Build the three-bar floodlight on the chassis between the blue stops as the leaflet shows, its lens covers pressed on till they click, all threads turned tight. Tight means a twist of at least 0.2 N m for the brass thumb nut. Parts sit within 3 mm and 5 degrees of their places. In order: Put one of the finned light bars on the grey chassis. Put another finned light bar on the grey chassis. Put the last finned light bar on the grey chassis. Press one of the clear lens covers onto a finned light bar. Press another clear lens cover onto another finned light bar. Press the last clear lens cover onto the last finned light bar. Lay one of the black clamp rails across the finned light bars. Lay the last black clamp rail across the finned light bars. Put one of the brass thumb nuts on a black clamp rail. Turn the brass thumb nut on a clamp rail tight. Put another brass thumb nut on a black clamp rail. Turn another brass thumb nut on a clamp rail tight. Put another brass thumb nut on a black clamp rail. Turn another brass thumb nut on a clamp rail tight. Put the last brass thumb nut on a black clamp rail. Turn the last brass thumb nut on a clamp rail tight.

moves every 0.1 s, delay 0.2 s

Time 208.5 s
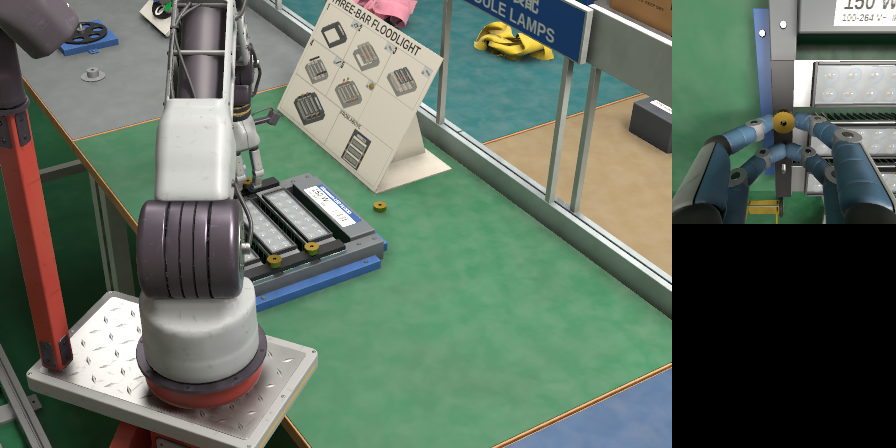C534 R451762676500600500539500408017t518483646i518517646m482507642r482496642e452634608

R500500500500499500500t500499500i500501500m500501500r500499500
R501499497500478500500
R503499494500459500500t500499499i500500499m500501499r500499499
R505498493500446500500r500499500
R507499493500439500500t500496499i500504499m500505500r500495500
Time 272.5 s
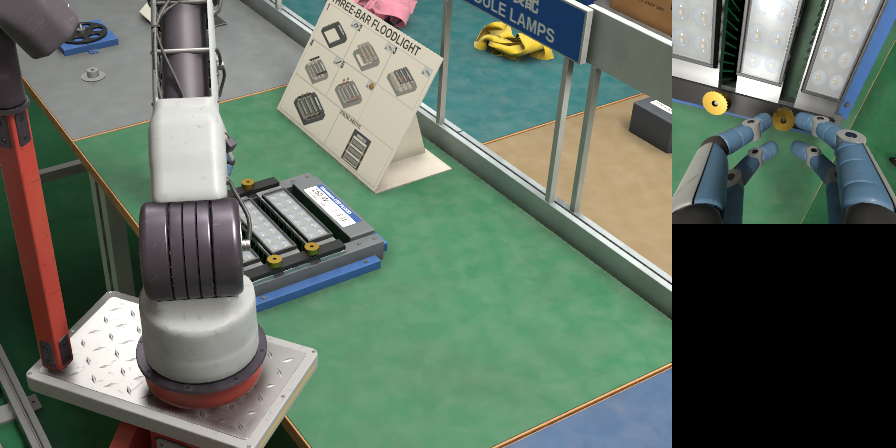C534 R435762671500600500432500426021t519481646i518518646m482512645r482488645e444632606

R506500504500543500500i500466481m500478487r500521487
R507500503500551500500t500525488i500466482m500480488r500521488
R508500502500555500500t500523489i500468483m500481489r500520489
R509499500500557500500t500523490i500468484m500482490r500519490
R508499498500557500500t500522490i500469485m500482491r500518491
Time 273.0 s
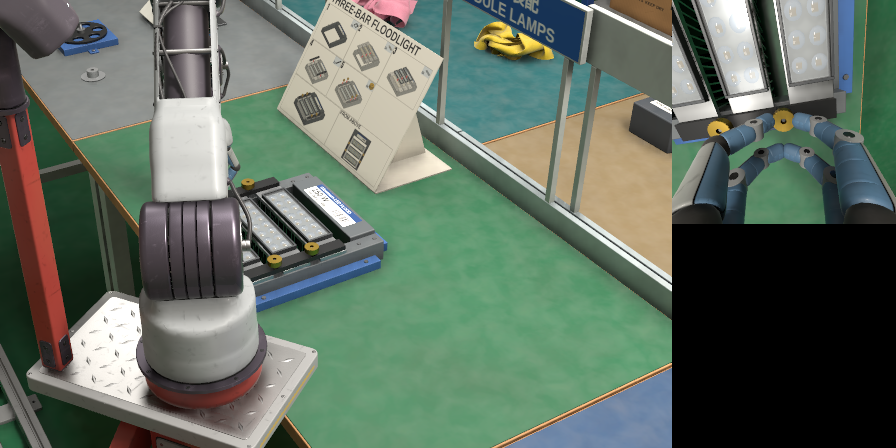C534 R438762672500600500402500480017t519483646i518517646m482505641r482495641e445632607

R508500497500557500500i500470485m500483491
R507500496500556500500t500521491i500471486m500484492r500516492
R506500494500556500500t500519492i500474488m500486493r500514493
R505500493500557500500t500518493i500475489m500487494r500512494
R503500492500557500500t500521490i500472486m500484491r500516491
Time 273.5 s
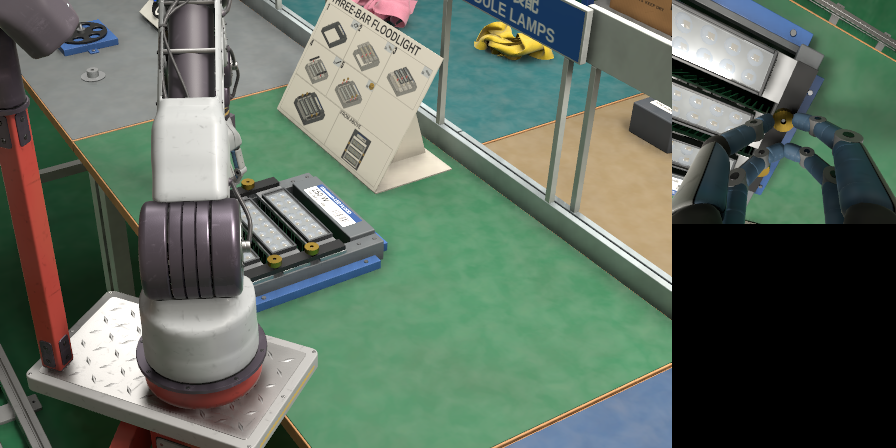C534 R442762671500600500428500570017t518483646i518516646m482505642r482495642e448631606

R501500491500557500500t501530483i500460475m500473481r500527481
R500500491500555500500t501531483i500459474m500471480r500529480
R499500493500549500500t501532483i500458473m500471480r500529480
R498499494500541500500t500531483m500471480r500529480
R497499496500533500500
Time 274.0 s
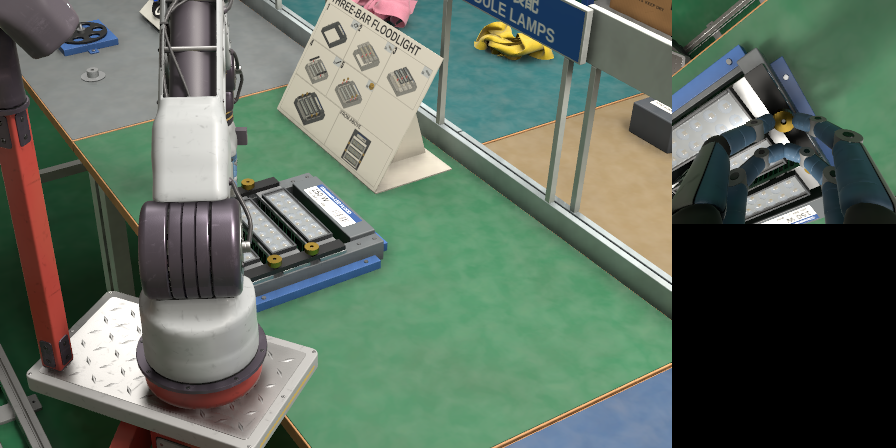C534 R444762667500600500516500599017t519484646i518517646m482505642r482495642e448629605

R497500497500528500500
R497500497500525500500
R497499498500524500500
R497499498500524500500
R497500498500524500500
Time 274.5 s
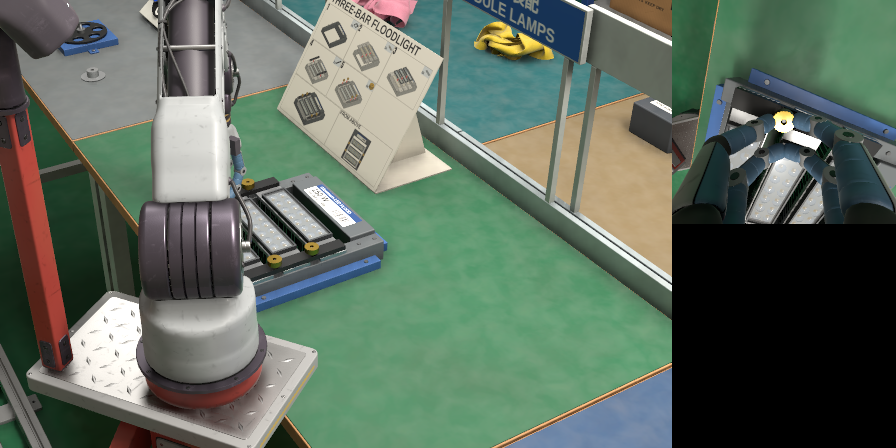C534 R442762665500600500564500576016t518484646i518517646m482505641r482495642e447628604

R497500498501524500500
R496500499501524500500
R496499499500524500500
R496499499500525500500i499457473
R496499499500525500500
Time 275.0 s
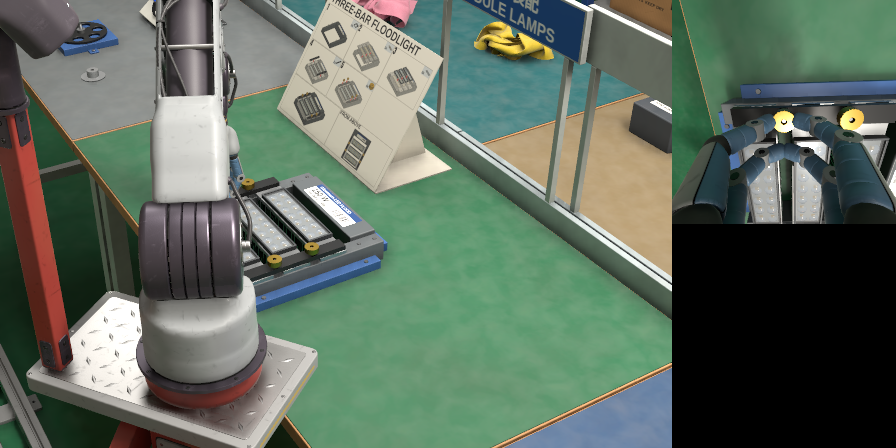C534 R441762664500600500590500544016t518484646i518517646m482505641r482495642e446628604

R496499499500524500500i499457472
R496500500500524500500i499457472
R496500500500523500500i499457472
R497499500500518500500i498457472
R498499500500513500500i498457472
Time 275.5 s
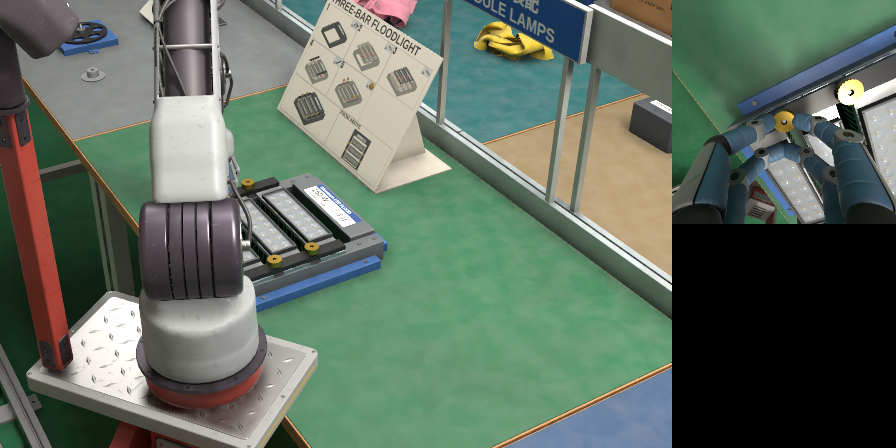C534 R439762663500600500600500503016t517485645i518517646m482505641r482495642e445628603

R498500500500509500500i498457472
R499500500500508500500i498457472
R499500500500508500500i498457473
R499500500500509500500i498457472
R500500500500498500500i498457472
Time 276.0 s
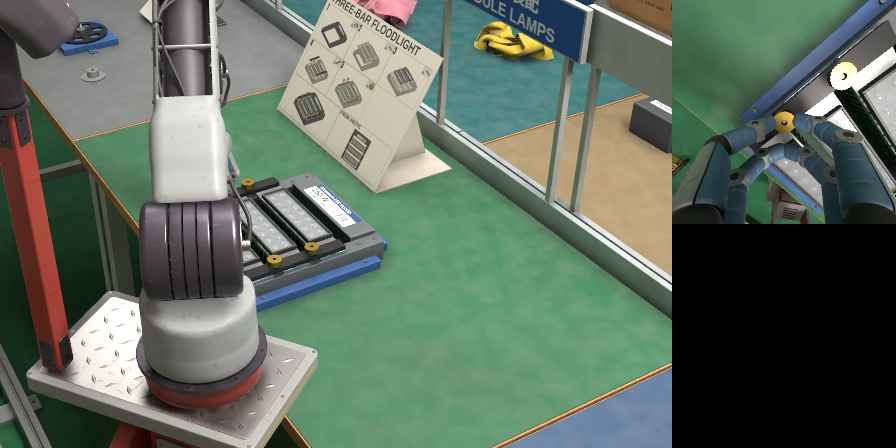C534 R438762664500600500599500483016t517485645i518517646m482505641r482495642e445628604

Ri498457472
Rt502530484i497457473
Ri497457472
Ri497457472
R500500500500503500500i497457472
R499500501500509500500i497457472
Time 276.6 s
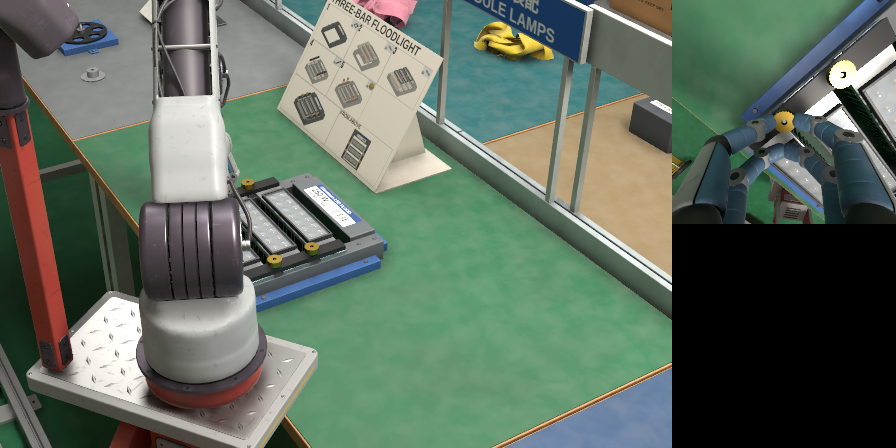C534 R438762663500600500599500484016t518485646i518517646m482505641r482495642e445628604

R498500501500516500500i497457472
R497500501500519500500i497457472
R497500501500517500500i497457472
R498500500500510500500i497457473
Ri497457473
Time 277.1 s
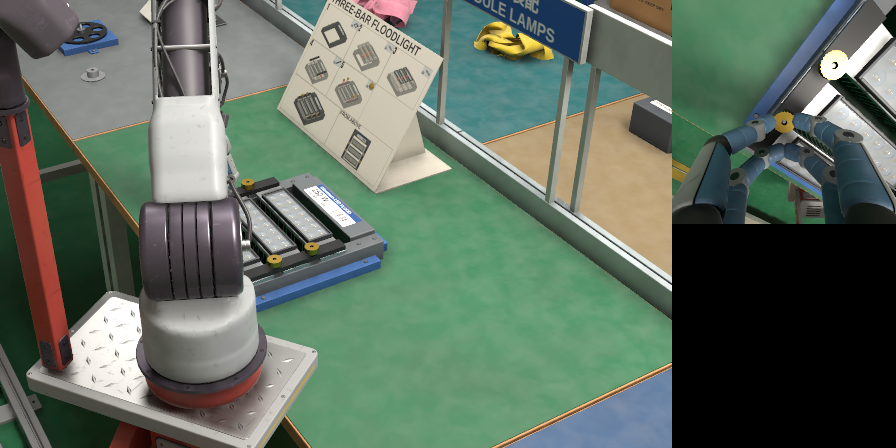C534 R437762664500600500593500463016t518485646i518517646m482505641r482495642e444628604

R500500500i497457472
R500500500i496457472
Rt501526487i497462478m500475484r500526484
Rt501511495i498482493m500488494r500512494
R500499500t500499500i500500501m500499500r500501500
Ri500501500m500501500r500499500
R500498500
R500493500t500500499i500500499m500500499r500500499
R500485500
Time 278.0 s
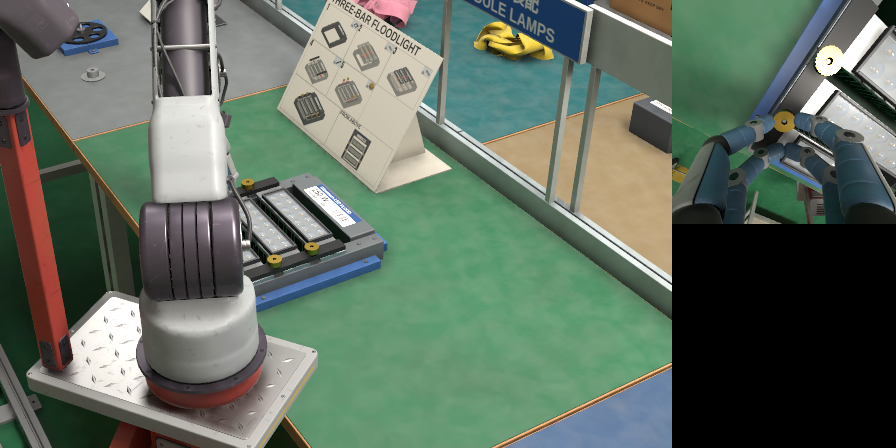C534 R437762664500600500592500460021t518482646i518519647m482507643r482493643e444628603

R500475500t500497500i500503500m500503500r500497500
R500467499t500492500i500507500m500513502r500487502
R501462494t501489501i500511500m500518503r500482503
R501461488t501487501i500512501m500520504r500480504
R502463481t501488501i500512501m500518503r500482503
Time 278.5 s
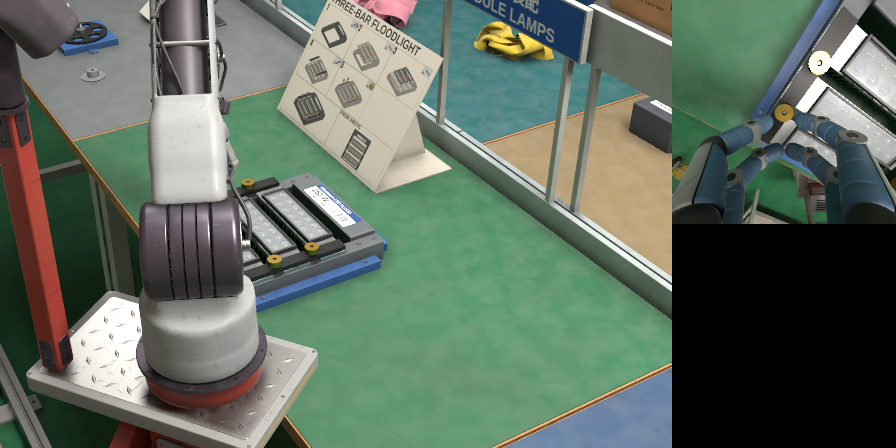C534 R437751664500600500591500459030t518477646i518523646m482514643r482486643e445620597

R502465476t500488500i500512500m500516501r500484501
R503470476t500489500i500512499m500514500r500486500
R502476478t500488500i500512500m500513500r500487500
R502484483t500489500i500512500m500513500r500487500
R501488488t500489500i500512500m500512500r500488500
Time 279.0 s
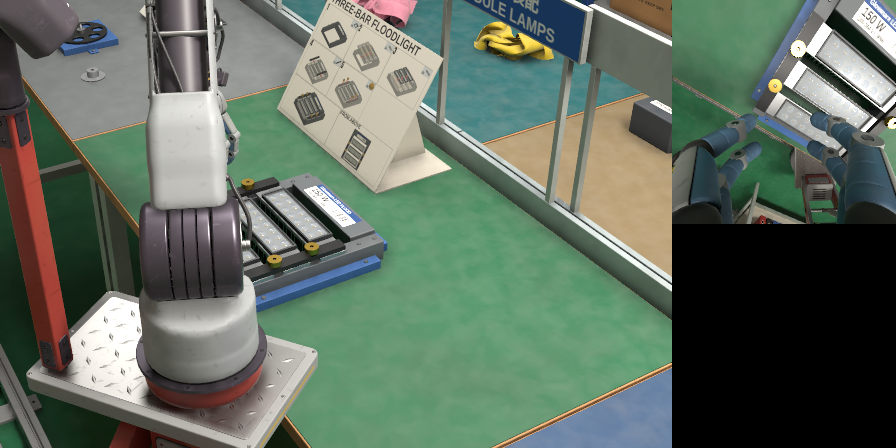C534 R438734653500600500591500459067t519458647i518541647m482539646r482461647e446607584

R501493494t500489500i500512500m500512500r500488500
Rt500492500m500509500r500491500
Rt500496500i500504500
hold
hold
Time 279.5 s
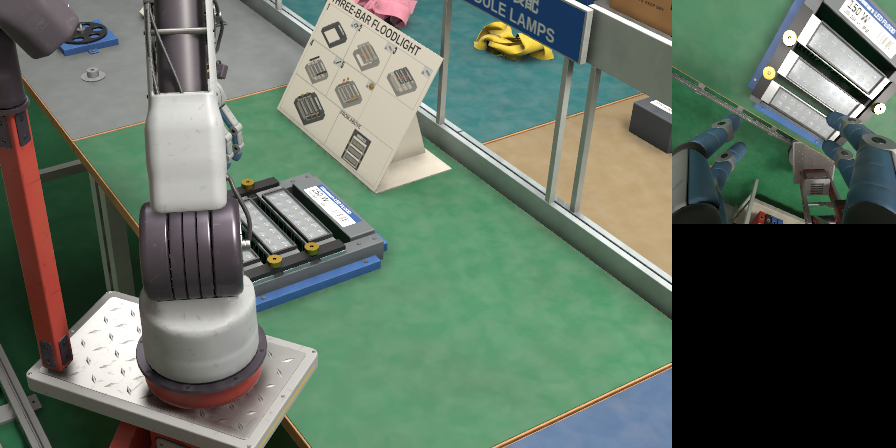C534 R439729649500600500591500459099t519442647i518558647m482556647r482444647e447604580

hold
hold
hold
hold
hold
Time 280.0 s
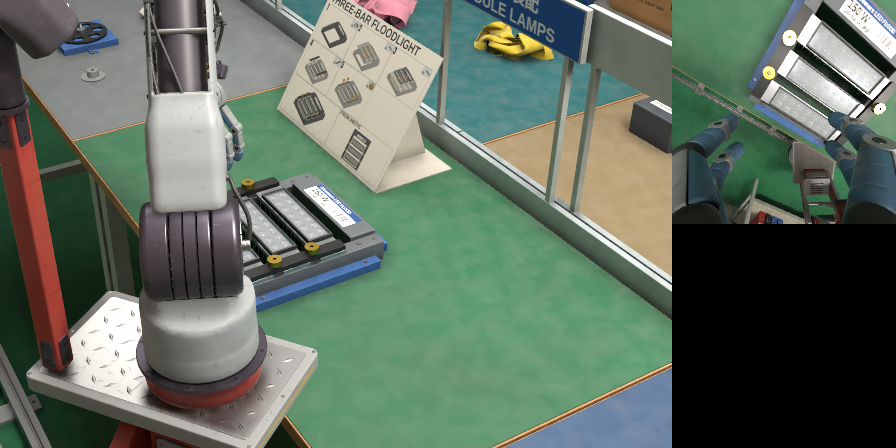C534 R439730649500600500591500459099t519442647i518558647m482557647r482442647e447604580

hold
hold
hold
hold
hold
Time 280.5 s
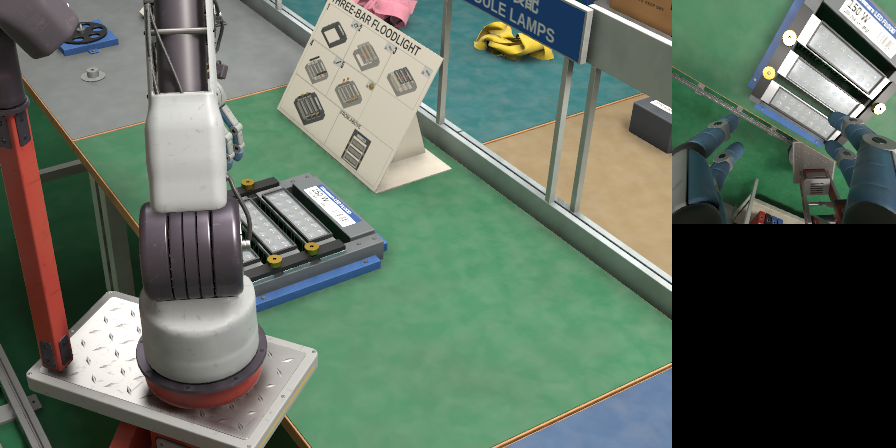C534 R439730649500600500591500459099t519442647i518558647m482557647r482442647e447604580

done
